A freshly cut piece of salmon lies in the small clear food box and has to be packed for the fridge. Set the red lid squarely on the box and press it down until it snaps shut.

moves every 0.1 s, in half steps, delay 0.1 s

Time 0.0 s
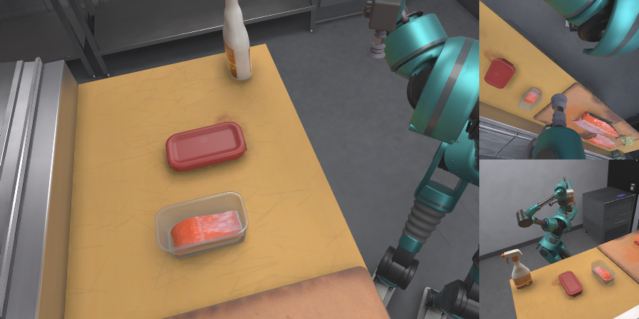C553 R542589362495599486593500464040e547579429

hold
R487506503501496502500
R466514509504490507500
R443522516506484513500e485522507
R426530519507478518500e504518515
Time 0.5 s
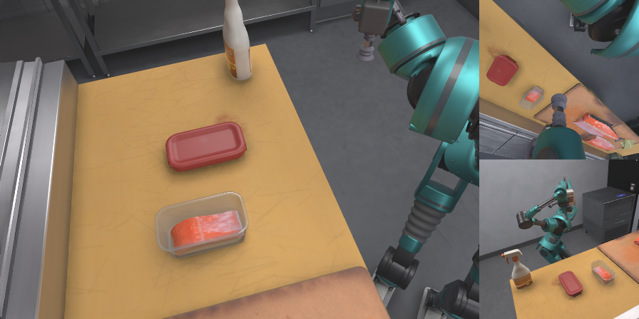C553 R536591363492599488595504469040e545581429

R417538524508474519500e508516516
R412540525511474520500e507516515
R412542522511474520500e499520511
R415544523511474520500e500516510
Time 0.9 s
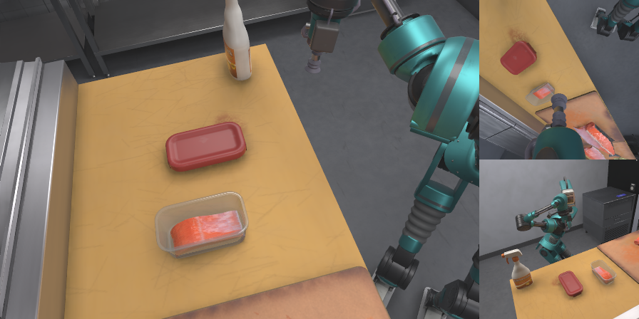C553 R516601368479597492598520490040e545586433

R417546524514474520500e496518508
R418548526514474520500e488528507
R418550523515474519500
R420552522515476519500
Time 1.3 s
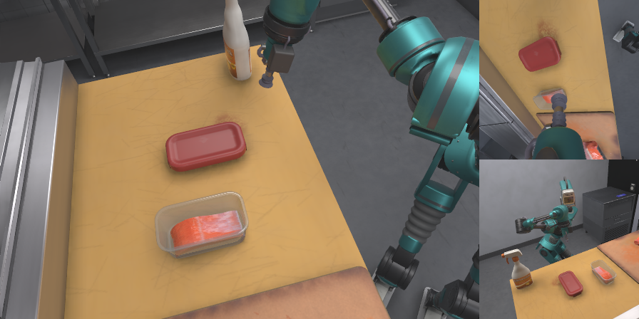C553 R497612374467594496594533512040e542592434

R424556521515476519500
R427560521517476517500
R431562520517478517500
R441560517515480516500
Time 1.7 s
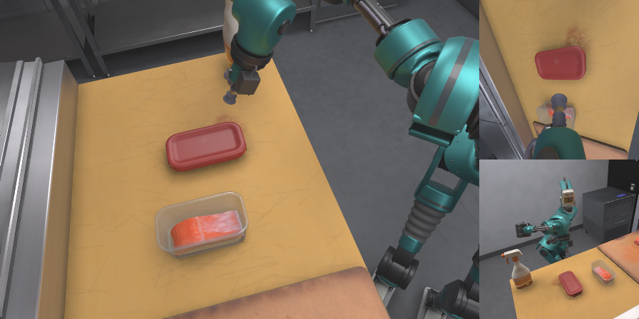C553 R481625378456590501585541533040e540597435

R458552511513482513500
R471540508509486508500
R483528504507492505500
R493516501503498503500
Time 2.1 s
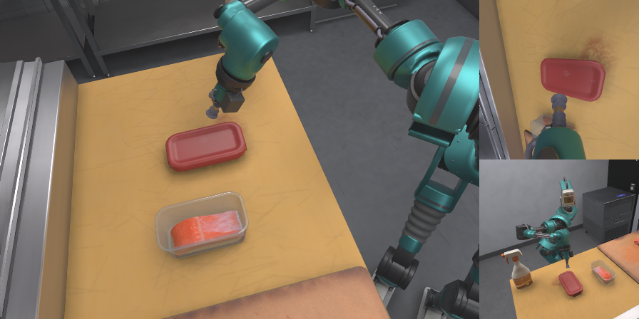C553 R474634380450586503578544545040e539599435

R500508500
hold
hold
R499500498499500498500
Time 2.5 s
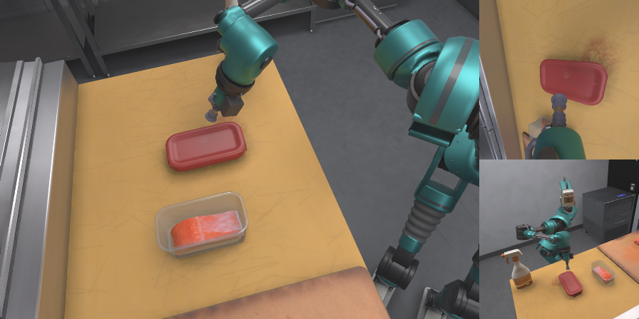C553 R474635380449586503578544545040e539599435

R494512499500500490500
R487524500499500480500
R484532500498500473500
R484536500498500468500
